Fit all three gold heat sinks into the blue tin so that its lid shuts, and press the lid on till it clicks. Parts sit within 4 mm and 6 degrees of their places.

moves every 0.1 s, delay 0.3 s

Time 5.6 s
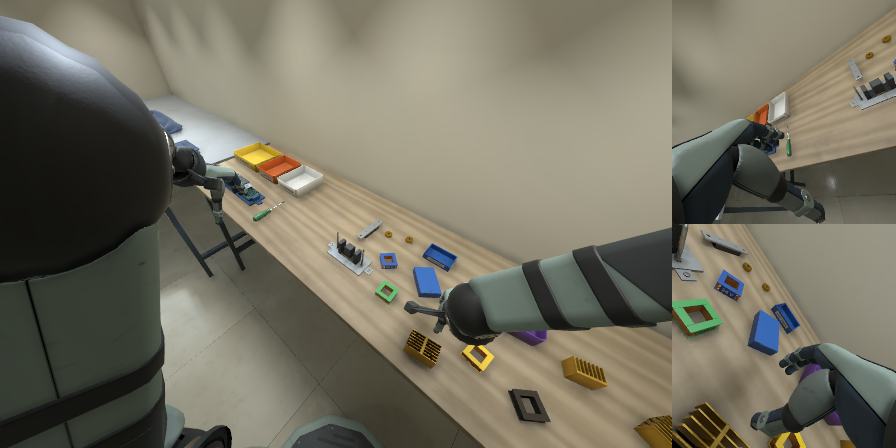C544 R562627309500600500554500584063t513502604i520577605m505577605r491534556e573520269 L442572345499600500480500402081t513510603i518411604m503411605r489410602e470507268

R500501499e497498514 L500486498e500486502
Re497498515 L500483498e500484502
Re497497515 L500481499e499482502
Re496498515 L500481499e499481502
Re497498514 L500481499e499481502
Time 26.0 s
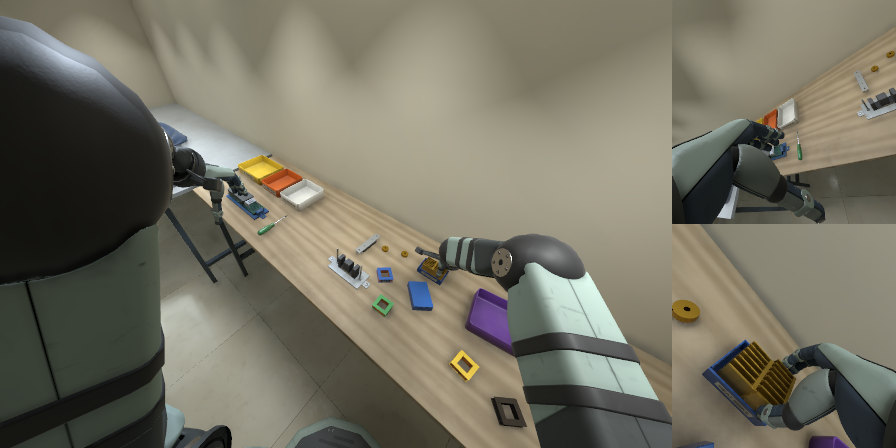C544 R590657362499600500569501573045t512510605i520568605m505568605r491536548e565559293 L441572344499600500479500402081t513510603i518411604m503411605r489410602e470507267

hold
hold
R500501499t502523496i499488499m500489498r500501499
R500502499t500508500i500496500m500496500r500500499
Rt500499500i500501500m500501500r500499500
Rr500499501
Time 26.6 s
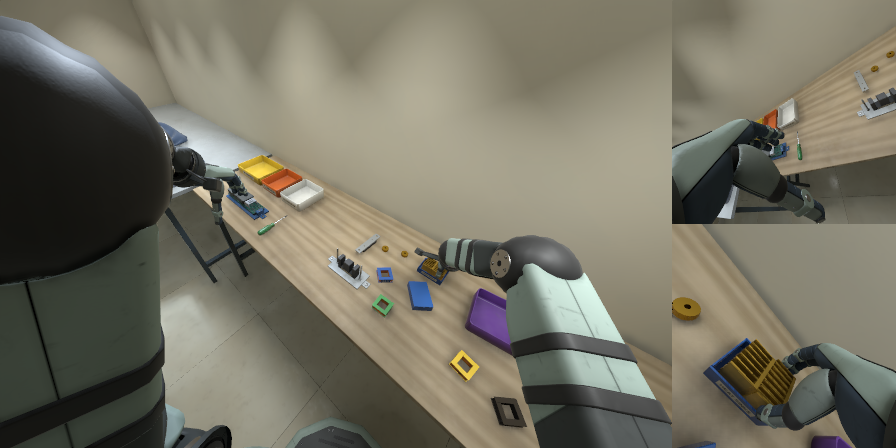C544 R590658362499600500569501573045t512510605i520568605m505568605r491536547e565560293 L441572344499600500479500402081t513510603i518411604m503411605r489410602e470507268

Ri500501500m500501500r500500501
Rt500500499i500501500m500501500
Rt500498500i500503500m500503500
Rt500493500i500507500m500507500r500499502
Rm500507500r500499504
Rt500496500i500504500m500504500r500498505
Rt501500500i500501500m501500500r500499505
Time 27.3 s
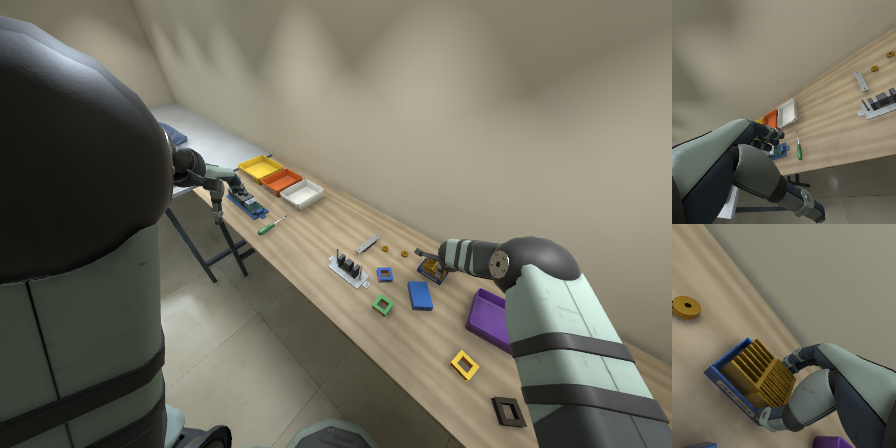C544 R590658362499600500569501573052t512507604i520571605m505571605r491536548e565560293 L441572344499600500479500402081t513510603i518411604m503411605r489410602e470507268

R500491499500499500500i500499500m500499500
R500478499500497500500t501500500i500501500m500501500r500500503
R504466493500492500500t500496500i500504500m500504500
R509460484500485500500
R517466472500479500500m500503500
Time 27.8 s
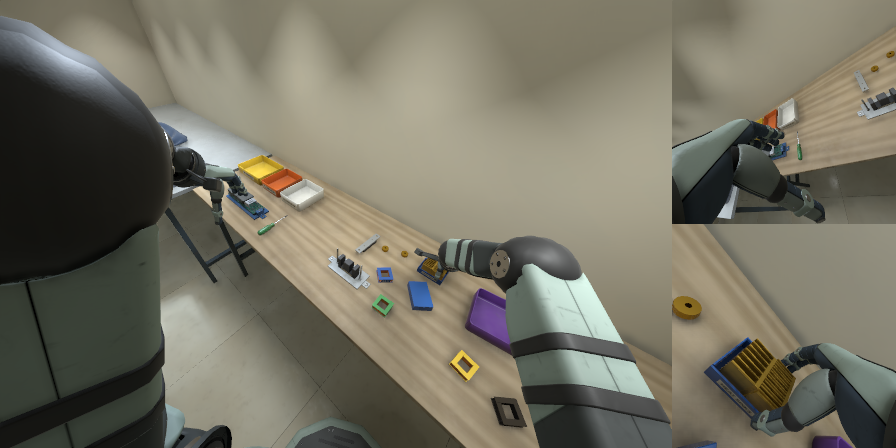C544 R590655362499600500568501573061t513502604i520576605m505576605r491534554e565556292 L441572344499600500479500402081t513510603i518411604m503411605r489410602e470507267

R524481460500474500500
R528492453500471500500
R528498453500471500500
R528499453500471500500
R527499452500470500500
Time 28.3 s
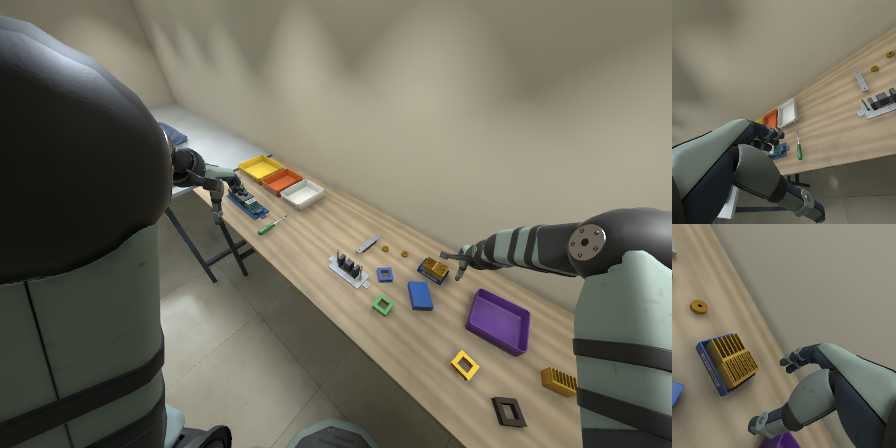C544 R599640348500600499536501593069t513498604i520580605m505580605r491534556e581537280 L442572344499600500479500402081t513510603i518411604m503411605r489410602e470507268

R527499452501470500500
R527499453500471500500
R528498453500470500500
R527499453500470500500
R527500453500470500500
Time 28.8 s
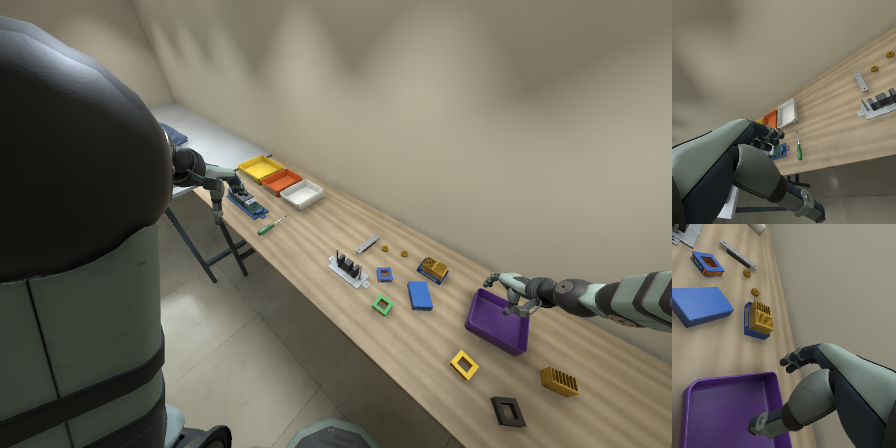C544 R614640323500600500482500598070t513498604i520580605m505580605r491534556e600536264 L441572344499600500479500402081t513510603i518411604m503411605r489410602e470507268

R527499453500470500500
R526500453500471499500
R525502454500471499500
R519508464499475500500
R511514478499482500500
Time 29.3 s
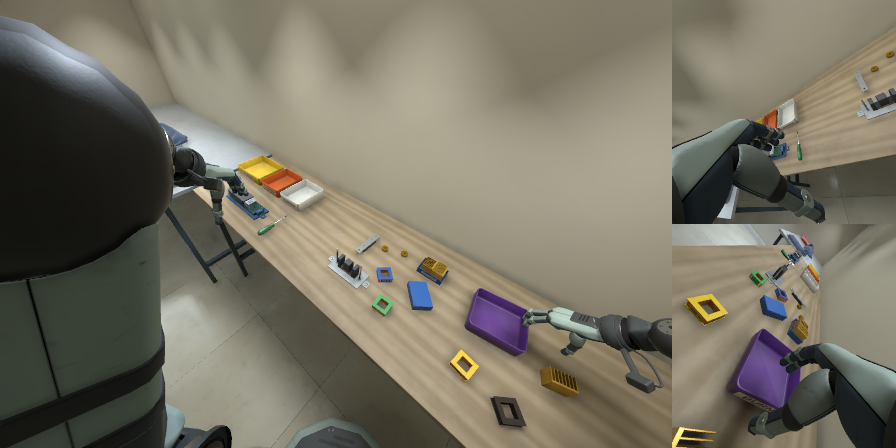C544 R629640297500600500431500573070t513498604i520580605m505580605r491534556e613545253 L441572344499600500479500402081t513510603i518411604m503411605r489410602e469507268

R504512490500490500500
R500505497
hold
hold
hold
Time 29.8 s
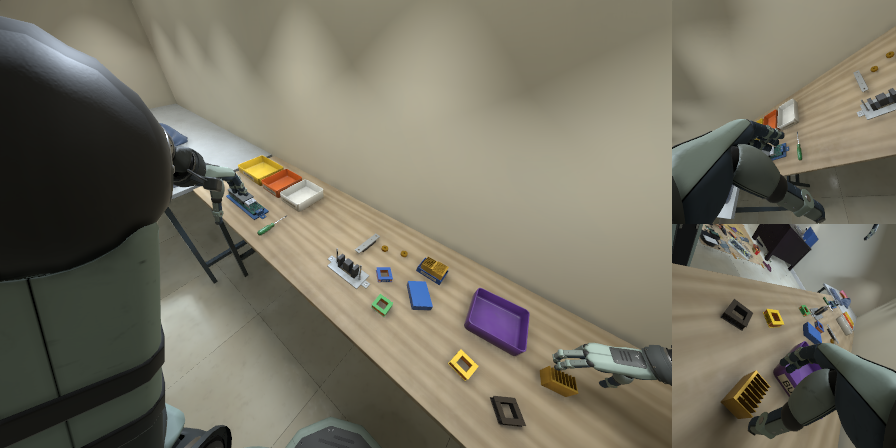C544 R637645284500600500411500545070t513498604i520580605m505580605r491534556e619556249 L441572345499600500479500402081t513510603i518411604m503411605r489410602e469507268

hold
hold
R498499500
hold
R498499499
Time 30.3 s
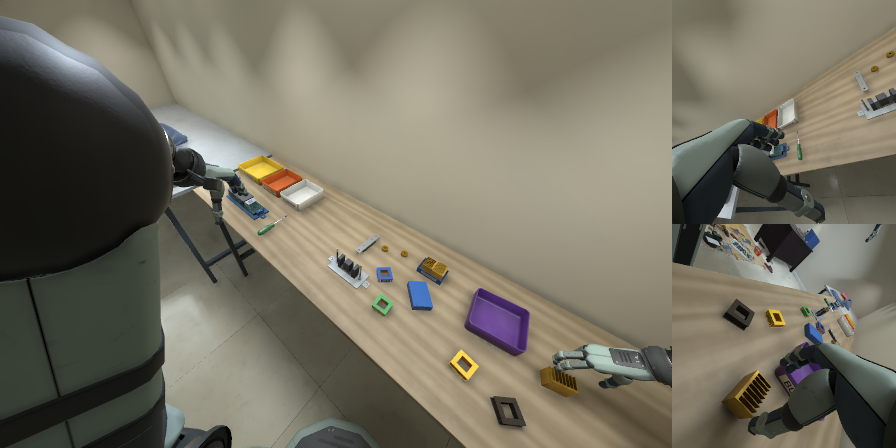C544 R637645284500600500411500545070t513498604i520580605m505580605r491534556e619556249 L441572345499600501479500402081t513510603i518411604m503411605r489410602e469507268

R498499499
hold
R498501499
R496509499500501500500
R495518500500502500500t500502500i500498500m500498500
R496522500500502500500t500506500i500495500m500495500
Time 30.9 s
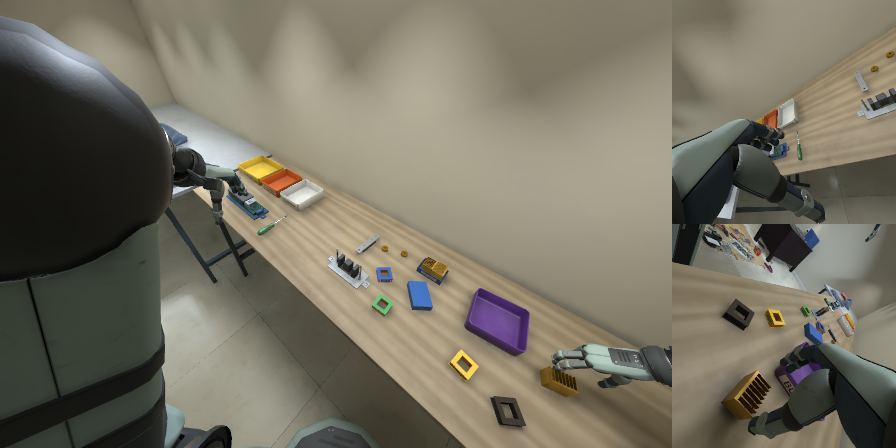C544 R637646284500600500411500545070t513498604i520580605m505580605r491534556e619556249 L441572345499600501479500402081t513510603i518411604m503411605r489410602e469507268

R497521499500502500500t500509500i500491500m500491500
R498519499t500511500i500490500m500489500
R499515499t500512500i500489500m500488500
R499508499t500499500i500489500m500489500
Rt500499500i500498500m500499500
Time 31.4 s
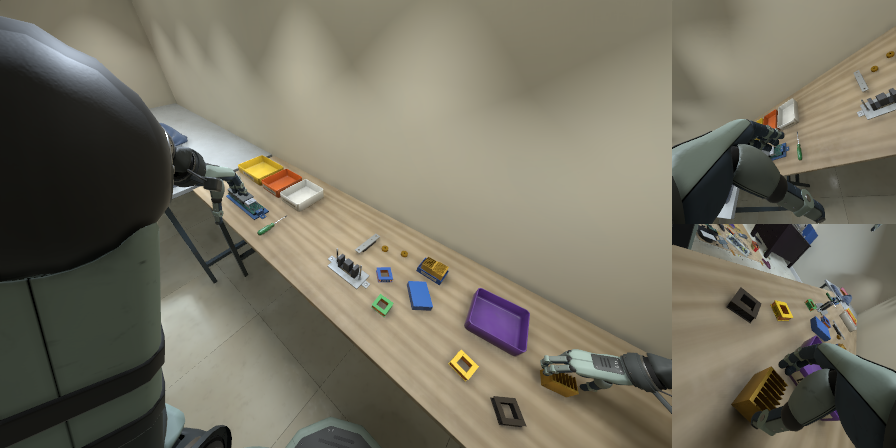C544 R636657284500600500412500548054t513506604i520572605m505572605r491534556e620563250 L441572344499600500479500402081t513510603i518411604m503411605r489410602e469507268

Rt501513499i499497500m500496499r500500499
Rt502528496i499495499m500494498r500500497
Rt502533493i499489498m500489496
Rt502530494i499487498m500487497
Rt502529493i499483497m499484496r500500498
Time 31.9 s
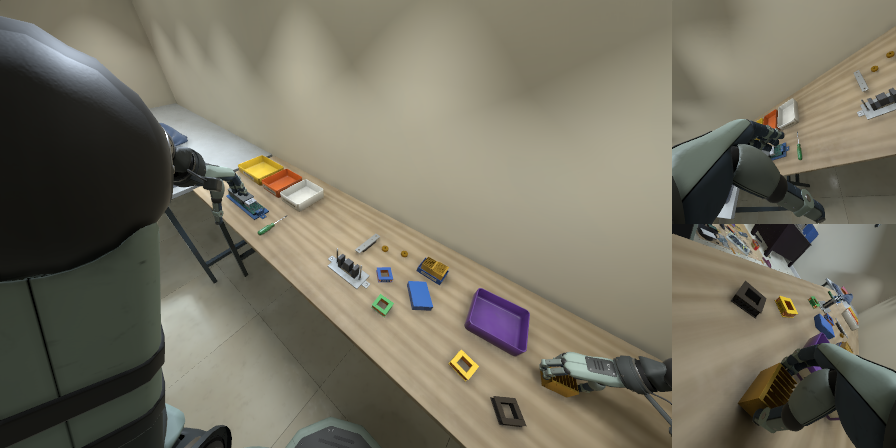C544 R636659284500600500412500548047t513509605i520568606m505568605r491534555e620565250 L441572345499600501480500402081t513510603i518411604m503411605r489410602e469507268

Rr500500498
Ri499484497r500500498
Rr500500498
R498496499
R499484499500501500500t502530493r500501498
R498470501500504500500
R495458505500508500500
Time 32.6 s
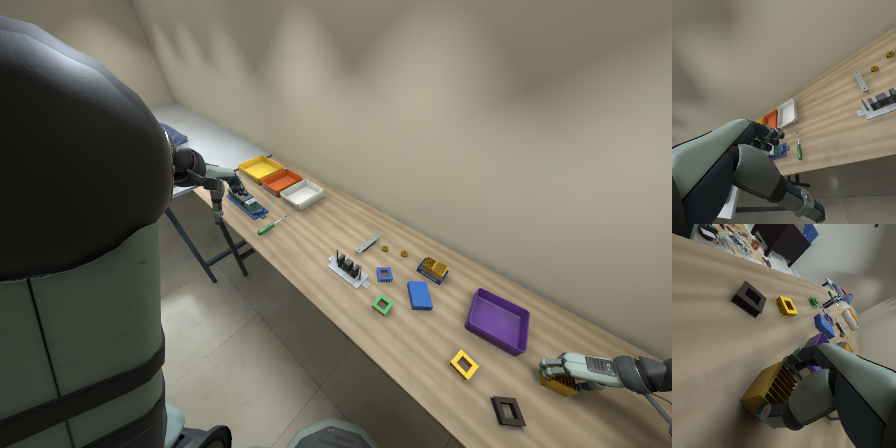C544 R636659284500600500412500548045t513510604i520568605m505568605r491534550e620565251 L441572345499600500479500402081t513510603i518411604m503411605r489410602e469507268

R490453512500512500500r500501498
R481464525500517500500
R474480537500522500500
R470491544500524500500
R469497547500524500500
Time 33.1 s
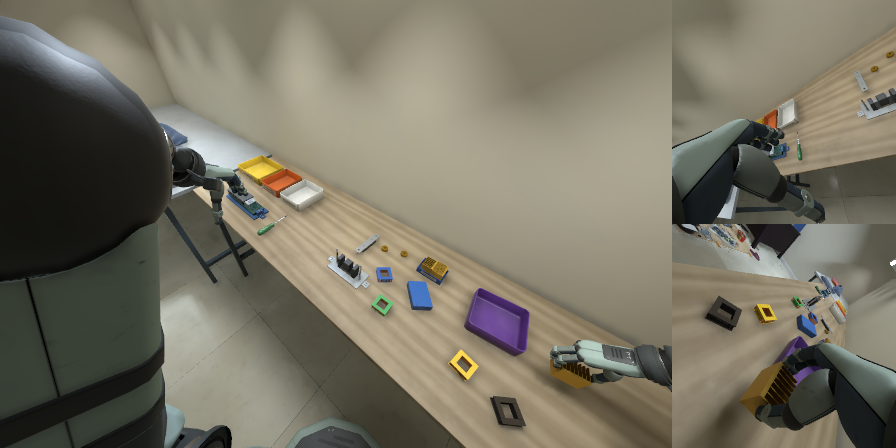C544 R633641289500600500421500561045t513510605i520568605m505568605r491535548e614545252 L441572345499600501479500402081t513510603i518411604m503411605r489410602e469507268

R469499545500523500500
R469498545500523500500
R469498545500524500500
R468499545501524500500
R468499545501523500500
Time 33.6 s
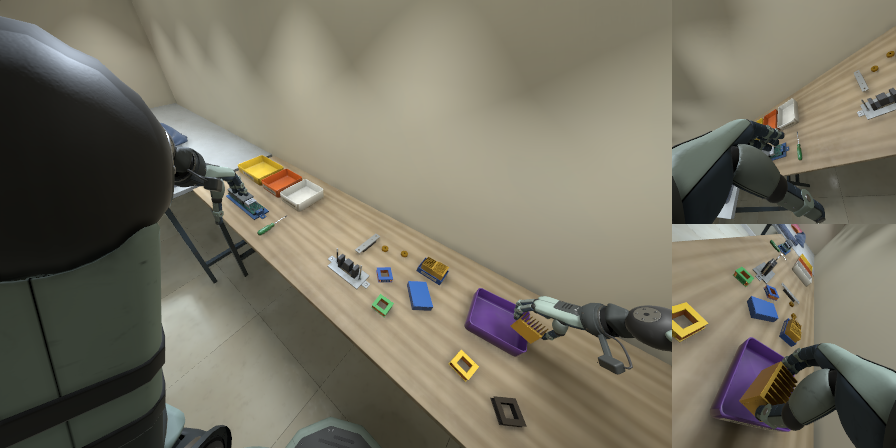C544 R617638313500600499455500589045t513510605i520568605m505568605r491535547e601536263 L441572344499600500479500402081t513510603i518411604m503411605r489410602e469507268

R469499545500523500500
R469499546500523500500
R468499546500524500500
R470499544500524500500
R469499545500524500500
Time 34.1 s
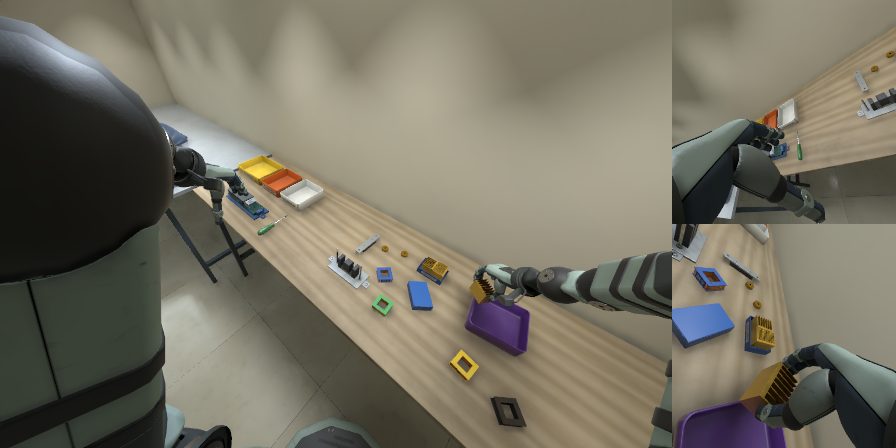C544 R600638339500600500499500600045t513510605i520568605m505568605r491535547e583534277 L441572344499600501480500402081t513510603i518411604m503411605r489410602e470507268

R470499545500523500500
R470500545501523499500
R473502541501523499500
R475505537500521500500
R482512526500517500500
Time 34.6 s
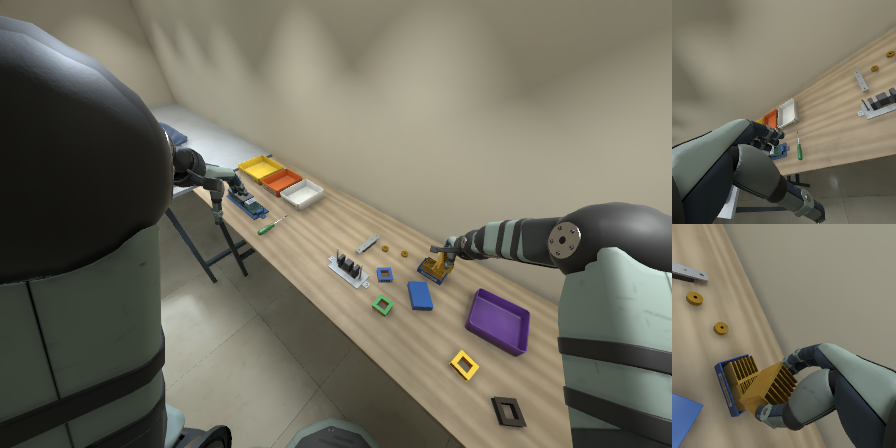C544 R584638364500600499542501591045t513510605i520568605m505568605r491535547e562545289 L441572344499600501480500402081t513510603i518411604m503411605r489410602e470507268

R491519512501511500500
R498514502501505500500
hold
hold
hold
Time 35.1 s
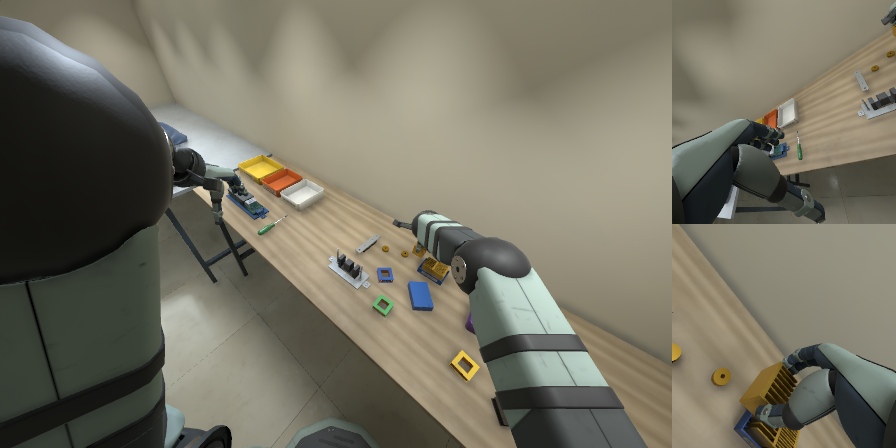C544 R574645378499600499568501573045t513510605i520568605m505568605r491535547e552565295 L442573344499600500479500402081t513510603i518411604m503411605r489410602e470507267

R500499499
hold
R501500498
R501503494500500499500
R501506491
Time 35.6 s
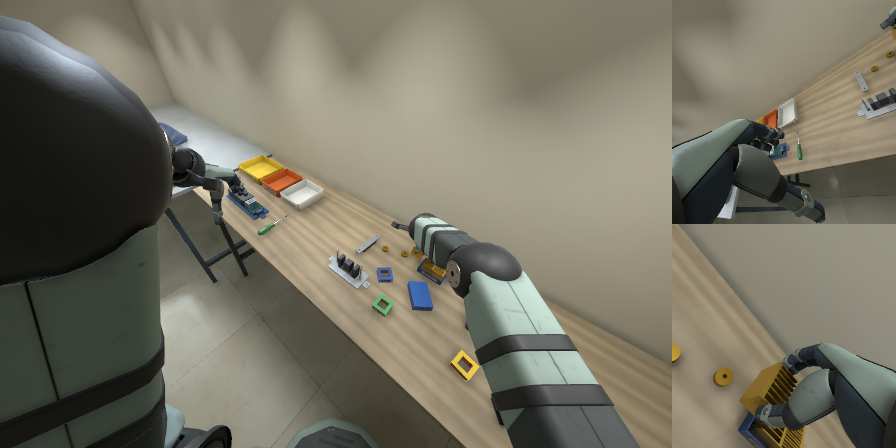C544 R574645378500600500568500573045t513510605i520568605m505568605r491535547e552565295 L441572344499600500479500402081t513510603i518411604m503411605r489410602e470507267

R503507491
R507505492
R509504492
R509503491
R509502490
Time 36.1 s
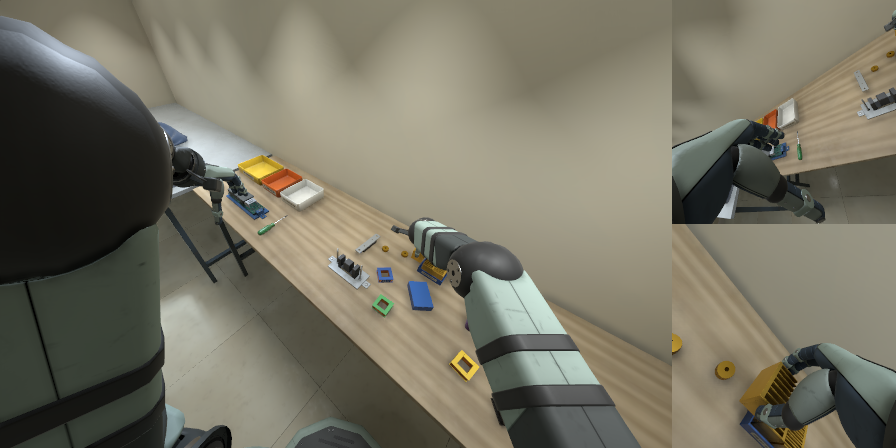C544 R575648376501600499568500573045t513510605i520568605m505568605r491535547e553564295 L441572344499600500479500402081t513510603i518411604m503411605r489410602e470507267

R509501490
R509501490500501500500
R508502491
R505503494
R503505497
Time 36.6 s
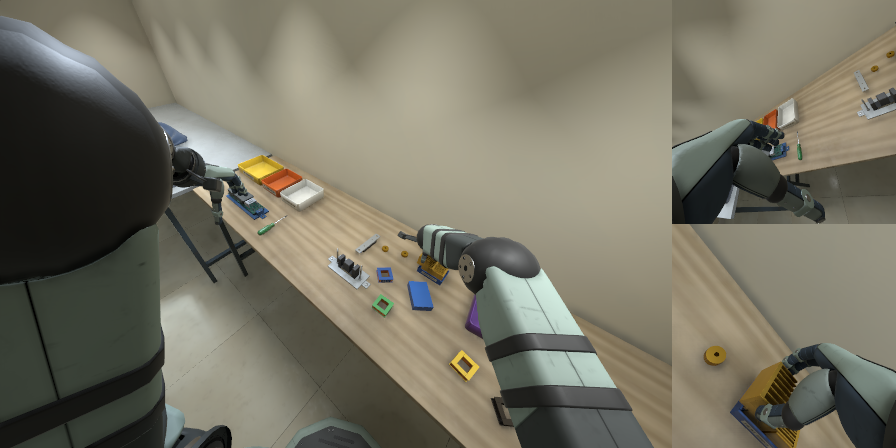C544 R579650372501600500568500573045t513510605i520568605m505568605r491535547e556562294 L441572344499600500479500402081t513510603i518411604m503411605r489410602e470507267

R501507498
R500509499
R500510499
R500509498
R499506499
